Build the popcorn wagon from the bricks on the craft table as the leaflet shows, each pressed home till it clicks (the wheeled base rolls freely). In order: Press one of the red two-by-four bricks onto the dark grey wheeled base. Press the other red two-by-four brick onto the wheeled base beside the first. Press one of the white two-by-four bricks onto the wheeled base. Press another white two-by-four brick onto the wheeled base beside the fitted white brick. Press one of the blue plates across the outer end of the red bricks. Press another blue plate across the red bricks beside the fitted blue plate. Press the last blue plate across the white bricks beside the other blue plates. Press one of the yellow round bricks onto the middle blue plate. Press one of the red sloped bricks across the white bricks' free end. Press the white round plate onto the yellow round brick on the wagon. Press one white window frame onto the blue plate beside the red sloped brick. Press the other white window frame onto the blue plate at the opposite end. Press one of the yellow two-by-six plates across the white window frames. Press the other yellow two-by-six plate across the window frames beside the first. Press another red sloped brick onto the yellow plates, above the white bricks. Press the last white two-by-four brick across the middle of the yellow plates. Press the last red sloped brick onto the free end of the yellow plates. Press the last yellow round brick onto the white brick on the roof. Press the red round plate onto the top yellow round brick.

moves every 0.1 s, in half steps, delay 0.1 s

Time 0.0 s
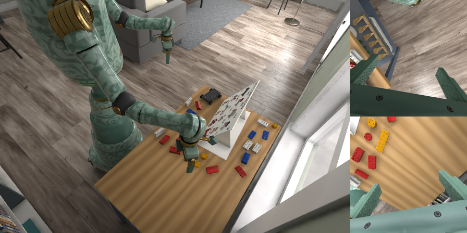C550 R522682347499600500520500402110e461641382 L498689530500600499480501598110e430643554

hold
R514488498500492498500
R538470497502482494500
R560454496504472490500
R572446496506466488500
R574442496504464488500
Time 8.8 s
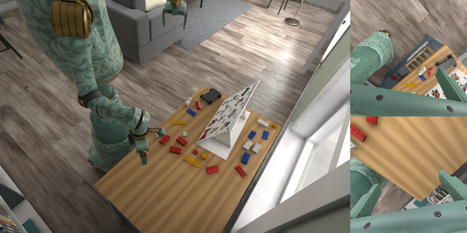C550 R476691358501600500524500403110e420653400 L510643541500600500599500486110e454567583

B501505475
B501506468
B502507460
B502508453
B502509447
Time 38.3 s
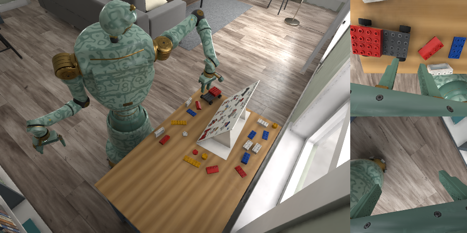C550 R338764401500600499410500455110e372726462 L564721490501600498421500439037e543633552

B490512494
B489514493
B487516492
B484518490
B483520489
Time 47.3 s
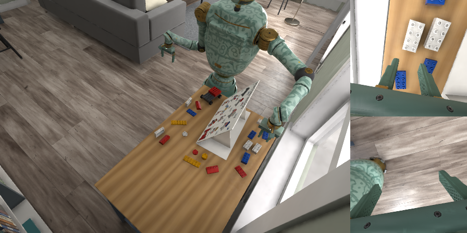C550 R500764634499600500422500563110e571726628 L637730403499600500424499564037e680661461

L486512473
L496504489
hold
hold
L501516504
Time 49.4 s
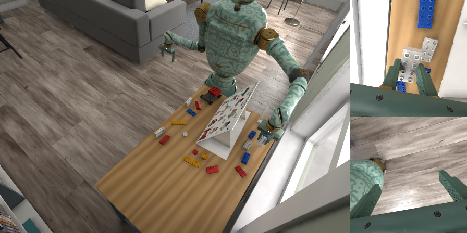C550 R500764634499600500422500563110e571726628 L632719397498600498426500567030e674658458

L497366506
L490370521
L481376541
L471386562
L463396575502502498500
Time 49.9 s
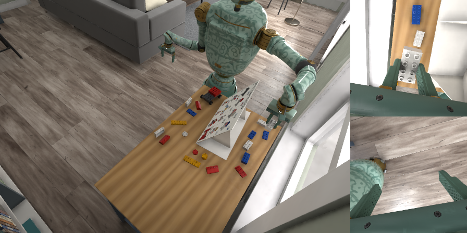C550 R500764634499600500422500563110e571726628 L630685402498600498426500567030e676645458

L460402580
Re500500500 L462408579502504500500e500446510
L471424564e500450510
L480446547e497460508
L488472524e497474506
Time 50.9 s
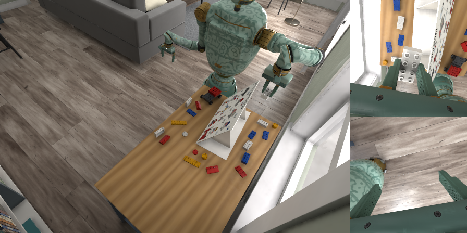C550 R500764634499600500422500563110e571726628 L620658424498600498428500569030e677630461

Le503482507
Le504470511
L502496500500500500500e504472511
L502498500e502472511
Le502474511
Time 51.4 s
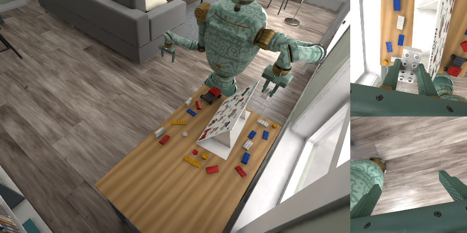C550 R500764634499600500422500563110e571726628 L620657424499600498428500569030e678626463

hold
hold
hold
L489512518
L475526540
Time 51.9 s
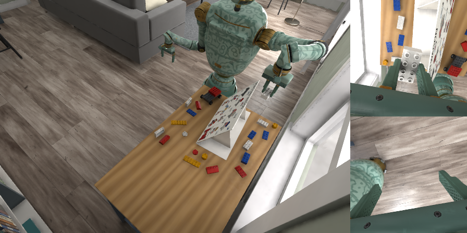C550 R500764634499600500422500563110e571726628 L620657424499600498428500569030e678623464

L461540562500502500500
L451550577500504500500
L443556588
L440558591502504502500
L440558593502504502500
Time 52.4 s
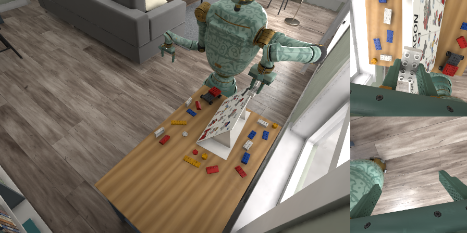C550 R500764634499600500422500563110e571726628 L609668440499600498429501570030e678627462

L440560593e460506485
L440560593502504500500e450504483
L440560593
L440560591500504502500
L440560591
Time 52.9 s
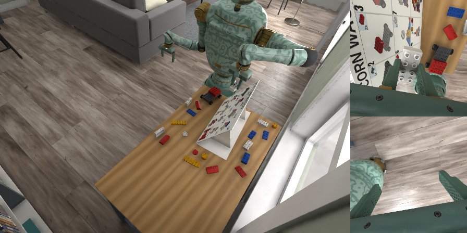C550 R500764634499600500422500563110e571726628 L593684464500600498431501572030e666630458

L440562591500504502500
L443566588
L451582573
L464598555502502502500
L481608531
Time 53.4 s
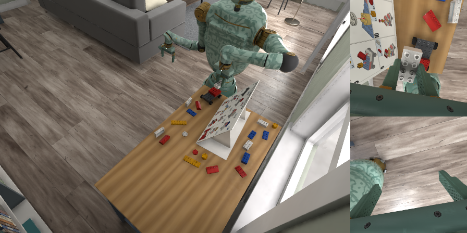C550 R500764634499600500422499563110e571726628 L580700484499600498433501574030e644637455

L494606511
L500586502
L502560500
L502530498
L500510498
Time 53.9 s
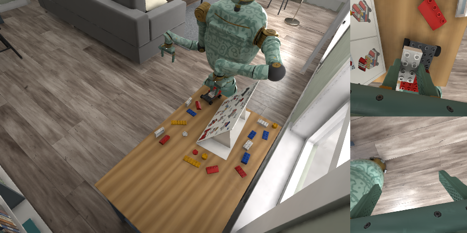C550 R500764634499600500422500563110e571726628 L576726490499600499433500574030e637651455

hold
hold
L490502509e483494503
L482504513e473498506
L484502511
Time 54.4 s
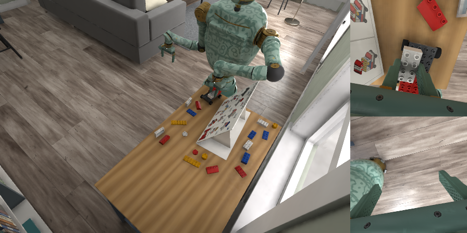C550 R501764634499600500422500563110e571726628 L575727491498600499433500574030e636651455

L495500505502500500500
hold
hold
L498508498
L498516498
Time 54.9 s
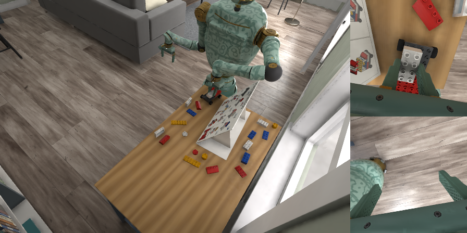C550 R500764634499600500422500563110e571726628 L574728492498600500433499574030e634652455

L500520498
L502522500
L502518502
L502514502
L502508502
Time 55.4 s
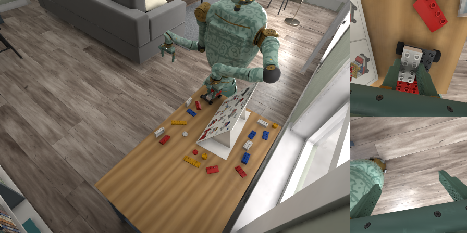C550 R500764634499600500422500563110e571726628 L573733491499600500433499574030e633655456

L502504502
L502502502
hold
hold
L502502498
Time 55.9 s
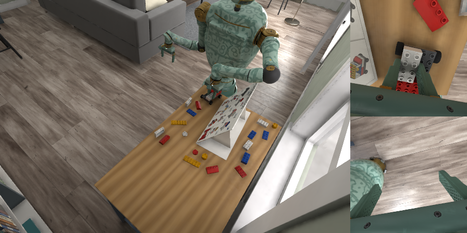C550 R500764634499600500422500563110e571726628 L574734492498600500433499574030e633655456

L500504498
L500506498
L500512500
L502520500
L502522500
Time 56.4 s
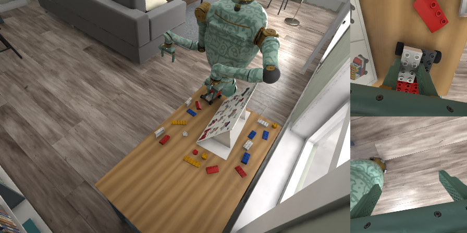C550 R501764634499600500422500563110e571726628 L573734491498600500433499574030e633656456

L502524500
hold
hold
hold
hold
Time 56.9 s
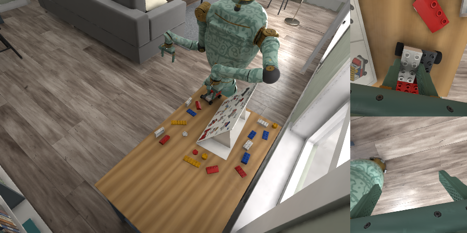C550 R501764634499600500422500563110e571726628 L573735491498600500433499574030e633656456

hold
L502514500
L502508500
L502504500
L502500502500500498510
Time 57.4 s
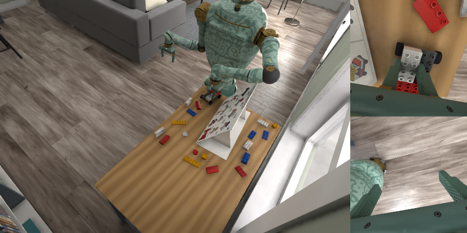C550 R500764634499600500422500563110e571726628 L573735491498600500433499574030e633656456

hold
L500494500
L500472500
L500444500
L500414500
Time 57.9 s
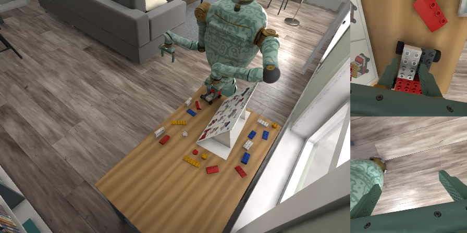C550 R500764634499600500422500563110e571726628 L574733492499600500433499574040e633655456

L500392498
L504380487
L513380472
L527390448502498500500
L539402427502496500490
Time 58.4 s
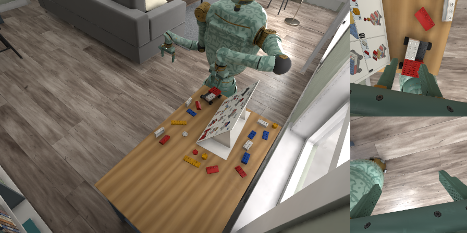C550 R500764634499600500422500563110e571726628 L576703487498600499433499575040e639639455

L543412416
L545416412500498498500
L546418410500498498500
L548420407500496498500
L551428403
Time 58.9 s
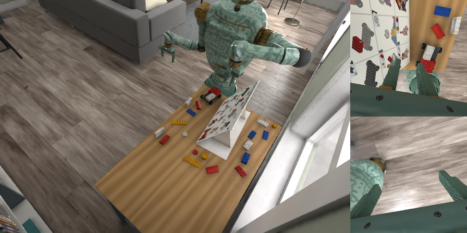C550 R500764634499600500422500563110e571726628 L587680466498600500432498573030e659629457

L552438397
L554450394498496500500e532476516
L557460388e524482512
L562476385498496498500
L562492385500496498500
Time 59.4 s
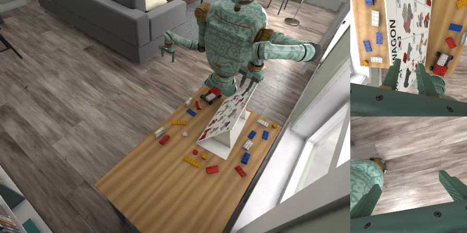C550 R500764634499600500422500563110e571726628 L601666438498600500430498571030e669624461

L560506384
L560516384498496500500
L559534388
L555552400
L540584432496498497500
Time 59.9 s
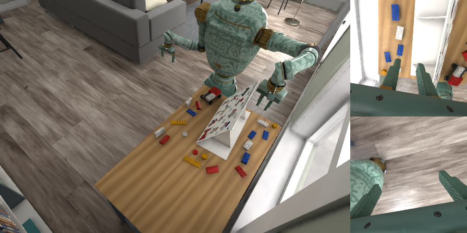C550 R500764634499600500422500563110e571726628 L615670409498600501428497569030e668626460

L522612465
L510628488
L505632497
L504632501
L504630501
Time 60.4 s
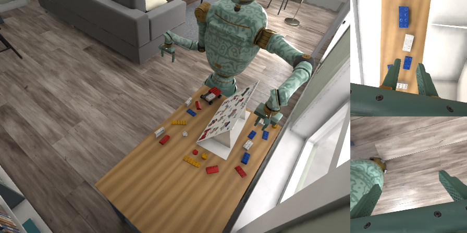C550 R500764634499600500422500563110e571726628 L619700402499600500427499568030e668638457

L504626501
L502618500
L504596501
L502570502
L502540500
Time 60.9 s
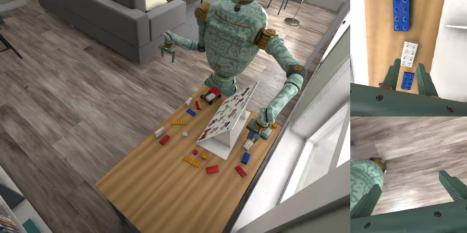C550 R500764634499600500422500563110e571726628 L619727402499600500427499568030e665652455

L502518500500502500500
L502506500
hold
hold
hold
L500520500498500500500e494502499
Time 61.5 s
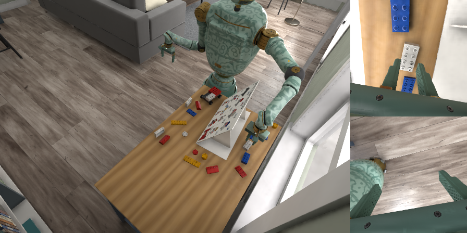C550 R500764634499600500422500563110e571726628 L619733402498600500427499569030e664654455

L500538500
L500536502498498500500
L500522502
hold
L500504500500502500470
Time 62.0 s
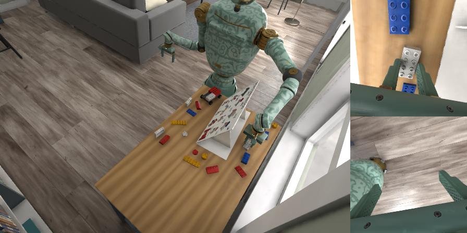C550 R500764634499600500422500563110e571726628 L619740402499600499427500568030e662657455

L500500500
hold
hold
L502496500
L502472500
L500442500
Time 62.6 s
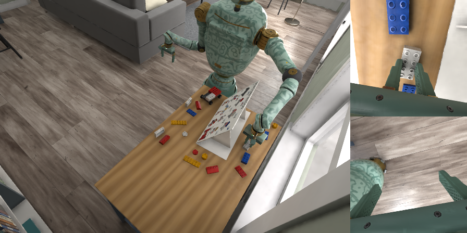C550 R500764634499600500422500563110e571726628 L619740402499600499427500569024e662657455

L498408502
L498384502500498500500
L498370500
L500366500
L500366500
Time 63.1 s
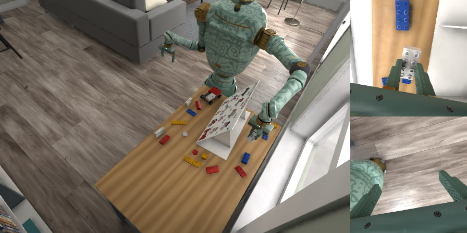C550 R500764634499600500422500563110e571726628 L619716402498600498427500568024e668646456

L498364500
L498364500
L498364502
L495364507
L489372518
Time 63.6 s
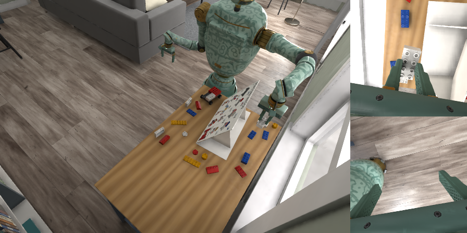C550 R500764634499600500422500563110e571726628 L619684402498600498427500568024e668632458

L469410554502502500500
L448452591e516470515
L439488611502502500500
L435506619502504500500
L436520617502504500500
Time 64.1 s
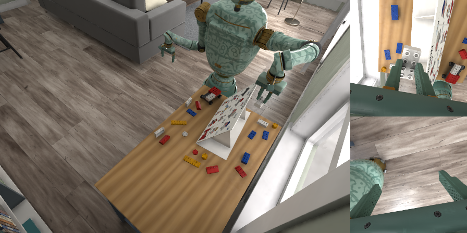C550 R500764634499600500422500563110e571726628 L612661416498600498428500569024e669622461

L436530617
L438540615502502500500
L441548612502504500500
L443560608
L444570604
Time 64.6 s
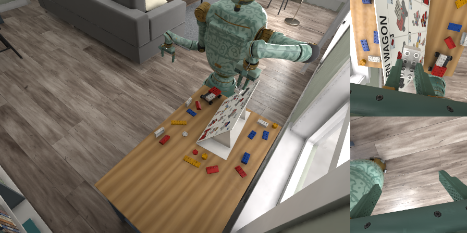C550 R500764634499600500422500563110e571726628 L594670448499600498430501571024e666625460

L449580599502502502500e452522486
L452588593502504502500e442526484
L452592589e433536487
L453596585500502500500e425544487
L455596586500502502500
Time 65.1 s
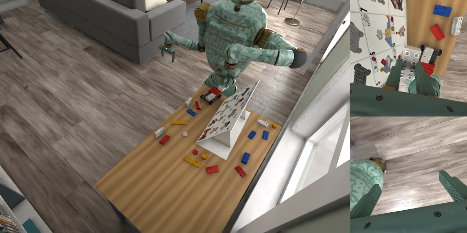C550 R500764634499600500422500563110e571726628 L581691473499600498431501573024e652631456

L455596586
L458594582502504502500
L461592575
L473580552
L487564530
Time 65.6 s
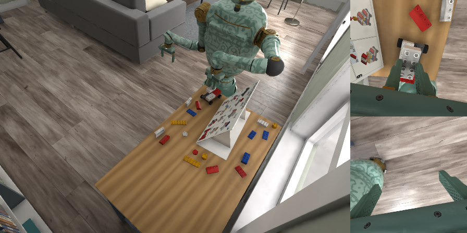C550 R500764634499600500422500563110e571726628 L570716493499600499433501574024e630645456

L496540513
L499520504
hold
L500502500
hold
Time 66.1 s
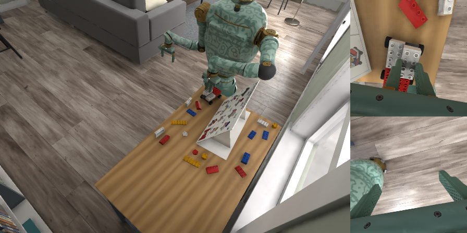C550 R500764634499600500422500563110e571726628 L568725497498600499433500574024e626651457

hold
L500506502
L497514504502500500500
L499520504
L502520502
L504518501
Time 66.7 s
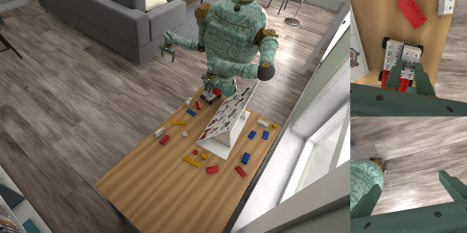C550 R500764634499600500422500563110e571726628 L567728497498600500433499574024e626653457

L504514501
L504508501
L502504500
L502502500
hold
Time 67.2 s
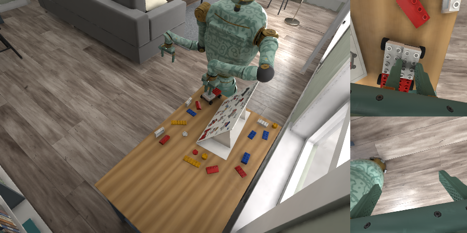C550 R500764634499600500422500563110e571726628 L568731498498600500433499574024e626655457

L500502500
hold
hold
L500504500
hold
